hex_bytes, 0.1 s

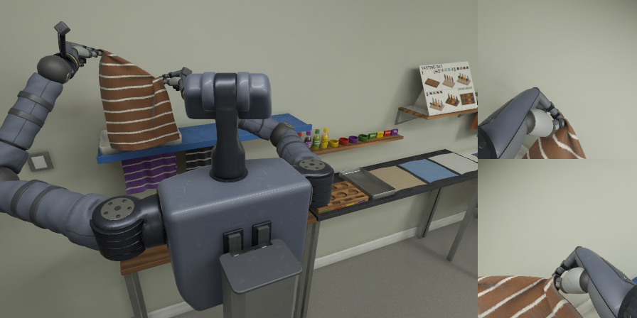R -276 215 1055, -94 6 33, 28 -41 87, 0, tips 14 40 126, 16 53 126, 6 45 63, -10 43 56, -22 42 51. L -454 115 986, 48 15 86, 81 30 -51, 0, tips 14 -41 125, 17 -52 126, 6 -45 63, -11 -43 56, -22 -42 51. Base. Camera 1816, 0 45 89, 100 1 0

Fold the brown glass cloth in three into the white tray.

7FF80F80E800800800FFF8008008008008008008008008008008008008008008007FF7E980C800800800FFF800800800800800800800800800800800800800800800800800800
